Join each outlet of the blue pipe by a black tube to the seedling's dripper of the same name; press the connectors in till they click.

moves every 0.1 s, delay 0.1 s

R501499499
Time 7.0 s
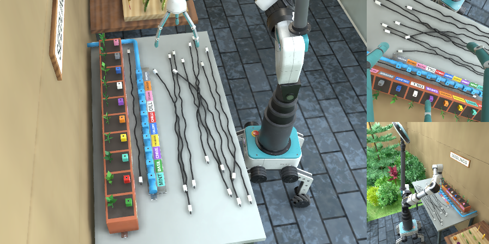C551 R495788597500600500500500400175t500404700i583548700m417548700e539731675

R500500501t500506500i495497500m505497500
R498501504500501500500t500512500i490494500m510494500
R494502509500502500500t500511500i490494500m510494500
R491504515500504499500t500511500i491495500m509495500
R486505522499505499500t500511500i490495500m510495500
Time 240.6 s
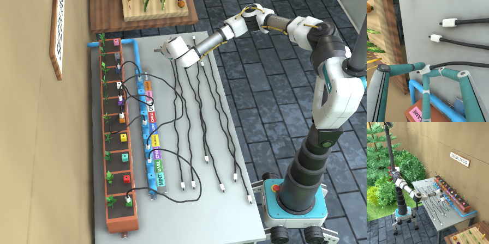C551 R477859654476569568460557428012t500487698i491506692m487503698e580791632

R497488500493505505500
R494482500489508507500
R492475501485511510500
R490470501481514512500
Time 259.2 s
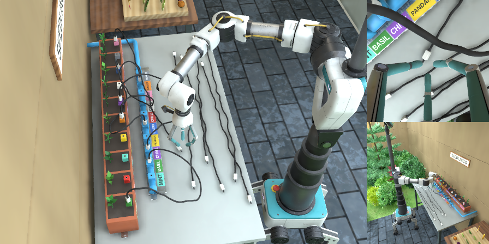C551 R500858512501600500585499552027t500480700i517510699m483510700e543768588

R495525503
R499519501
R500513500
R501507499
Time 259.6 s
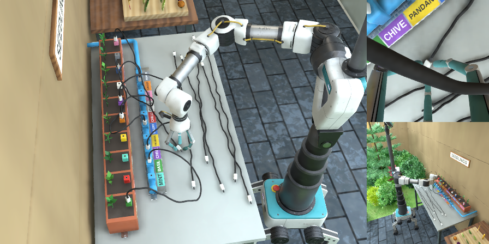C551 R498868513500600500584500554027t500480700i517510699m483510700e543772587

hold
hold
hold
R501499499
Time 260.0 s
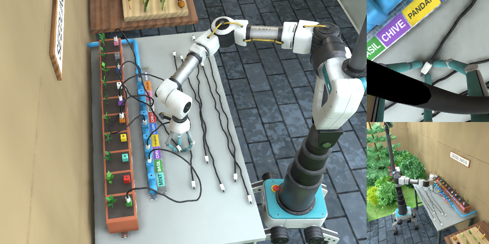C551 R497869513500600500584500554026t500480700i517510699m483510699e543773586

R501498499m499500500
R501497499500501500500
R502498498500503500500t500503500i498499500m502499500
Rt500505500i496497500m504498500
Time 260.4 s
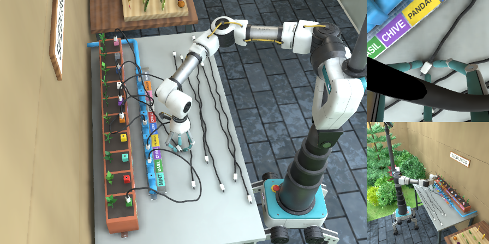C551 R498869513500600500585500553027t500480700i517510699m483510699e543773586

R502501499t500505500m504498500
Rt500501500i496497500m504497500
Rt500507497i493495497m508495497
Rt500520492i477486489m524486489
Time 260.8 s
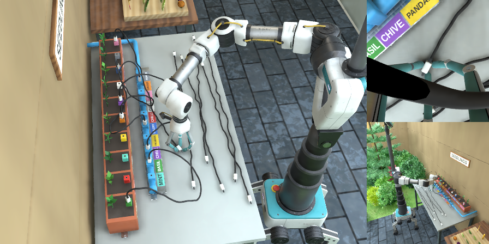C551 R498869513500600500586500551020t500484700i513508700m486509700e543773586

R501499499499502499500t500532485i465479480m536478479
R500500501493507497500t500535484i467478481m537474478
R499500503487513494500i474477484m533473479
R499501506482515493500t500531487i480477487m530477482
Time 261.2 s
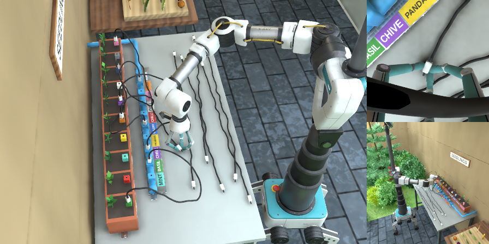C551 R498870513502600496588500547008t500487698i502507695m495509697e543774587

R499501506479514495500t500522491i489481492m522482488
R501502505478511498500t500523491i489480492
R502503505477507501500t500526490i479482488m524481486
R503504505477503505500t500530488i475480485m528479483
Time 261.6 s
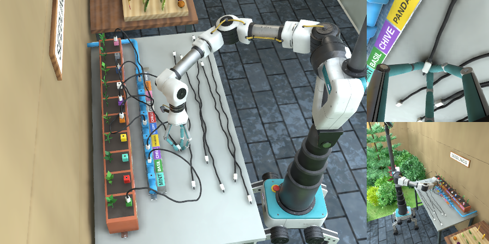C551 R498870513505595470595505532008t500486698i503506696m495508697e549781600

R503505505478500510500t500533486i471478482m531476480
R505505504479497516500t500534485i470477481m533475479
R506506503481495521500
R506506503483493527500
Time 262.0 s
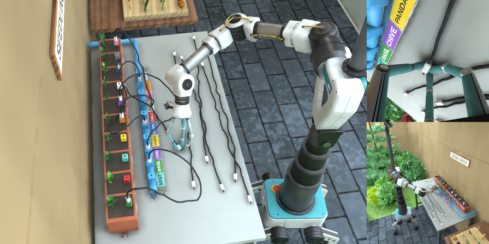C551 R498870513494584446592525529007t500486698i501506695m494507697e561789614

R506506503486492530500
R505504502491494523500
R503501500
R501491498
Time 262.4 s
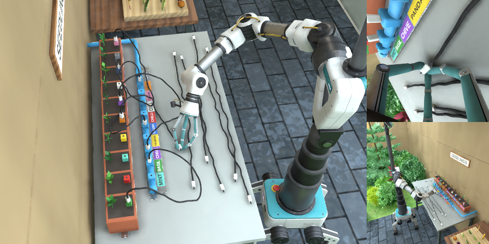C551 R498870514475570433578555529008t500486698i497505694m491505697e575797625

R501480497m538478478
R502470497t500532487i478480486m534480481
R502468498t500525491i486484491m526485487
R502478499m526484487
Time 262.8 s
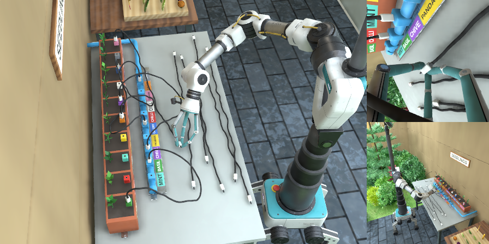C551 R498863514474569433577557529008t500486698i497506694m491506698e576796626

R501488499
hold
hold
R501499498
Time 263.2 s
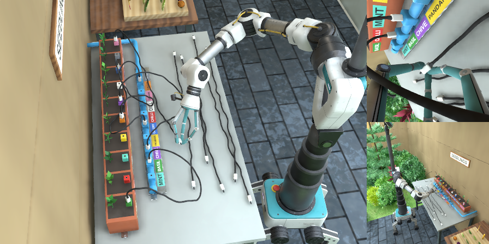C551 R498859514475569433577557529008t500486698i498507694m491506698e575793628

hold
hold
hold
hold
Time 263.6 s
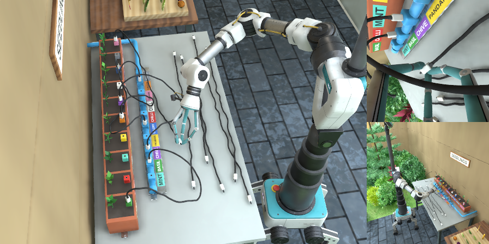C551 R498859514475569433577557529008t500486698i498507694m491506698e575793627

hold
hold
hold
hold
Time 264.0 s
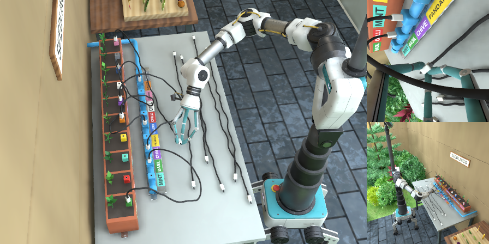C551 R498859514475569433577557529008t500486698i498507694m491506698e575793627

hold
hold
hold
hold
hold
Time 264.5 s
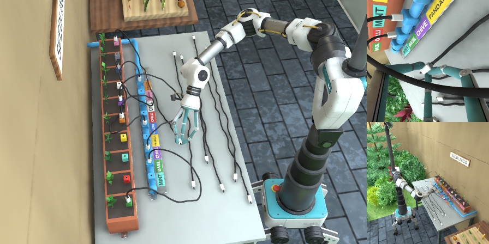C551 R498859514475569433577557529008t500486698i497507694m491506698e575793627

Rm527484486
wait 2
R504497500
R508493501
R517486504500501500500
R525478508
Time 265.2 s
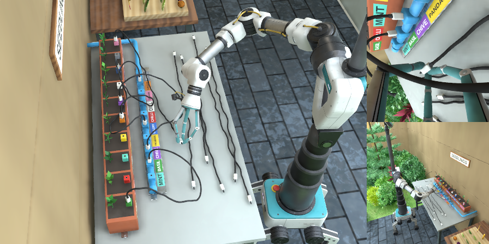C551 R499858514475569433577557529008t500486698i497507694m491506698e576793628

R533472510500501500500e521478524
R536469511500501500500
R538469511500501500500
R536469511500501500500
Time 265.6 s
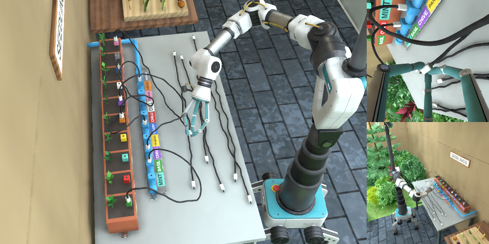C551 R510848518473569433577557528008t500486698i497507694m491506698e582786635

R531473509500501500500
R524480506
R515488503
hold
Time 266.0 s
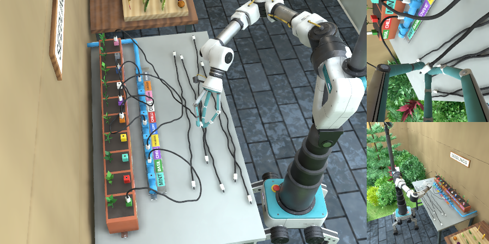C551 R520840521472569433578557527008t500486698i497507694m491506698e590780642

hold
hold
hold
hold
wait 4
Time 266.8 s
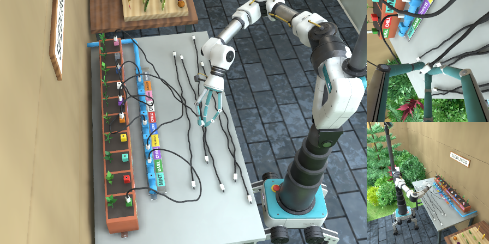C551 R521839522472569433578557527008t500486698i497507694m491506698e591779643

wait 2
R502492498
R502483498
R501470499
R501461499
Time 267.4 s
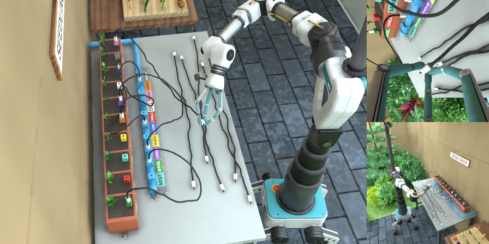C551 R521837522472569433578557527008t500486698i497507694m491506698e591778643

R501462499
R502470498
R502483498
hold
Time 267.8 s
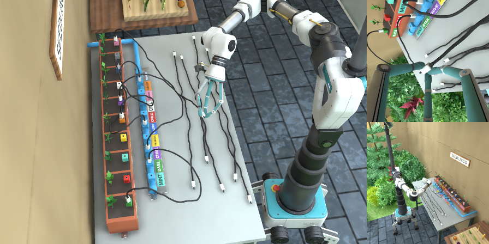C551 R521824522472569433578557527008t500486698i497507694m491506698e591774644

hold
hold
hold
hold
B497495500
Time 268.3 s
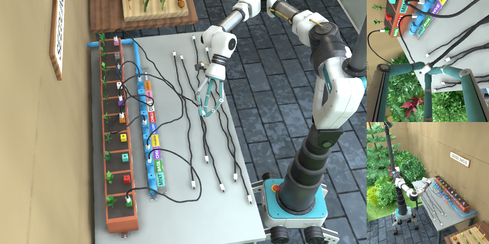C551 R521823522472569433578557527008t500486698i497507694m491506698e591774644

B490484500
B482470500
B477461500
B476460500
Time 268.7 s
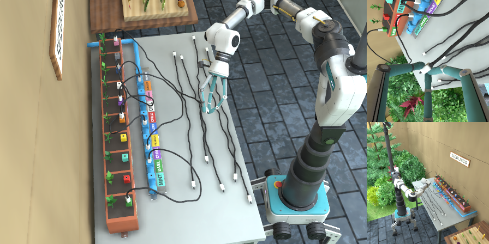C551 R527823528472570434578557527008t500486698i497507694m491506698e596774650

B480468500
B488482500
hold
hold
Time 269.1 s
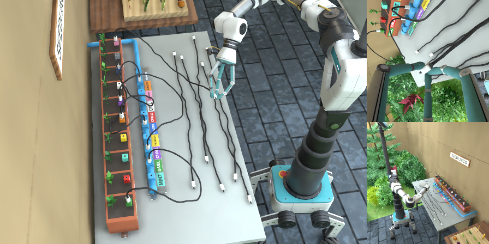C551 R534823545472568433578557526008t500486698i497507694m491506698e604774664

hold
hold
hold
R501500505
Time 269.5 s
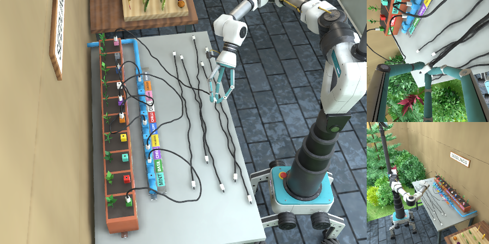C551 R533822539472569434578557527008t500486698i497507694m491506698e602774662

hold
hold
hold
hold
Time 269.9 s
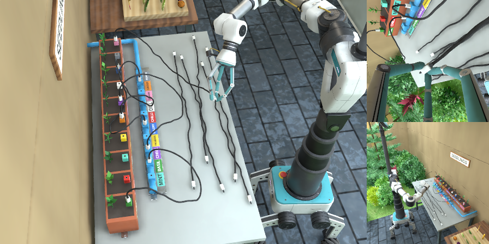C551 R533823542472569433578557527009t500486698i497507694m491506698e603774663

R501499498
hold
R501499500
R500499504501500501500
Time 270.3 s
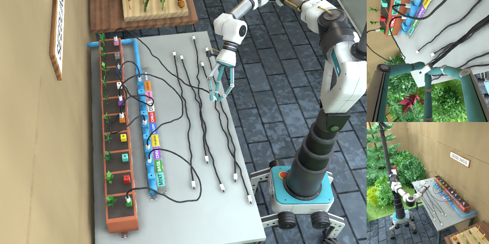C551 R533823542472569433578557527009t500486698i497507694m491506698e603774663

R499499511502499503500
R498499524505497505500
R496499537507496507500
R494498549509495510500
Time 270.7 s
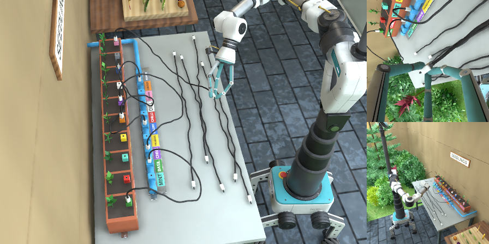C551 R532823547471570435575559530009t500486698i497507694m491506698e606773665

R493499558510494512500
R492499563511494513500
R492499564512493513500
R491498564512493513500
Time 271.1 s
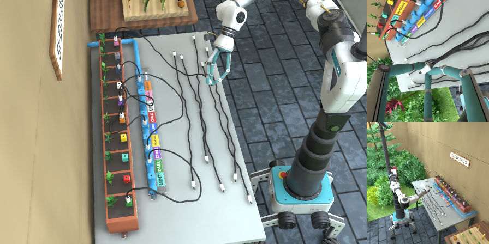C551 R529823568465573441563564543009t500486698i497507694m491506698e618769670

R491498563512493513500
R487496558512494513500
R482492552512494514500
R471485539513493514500
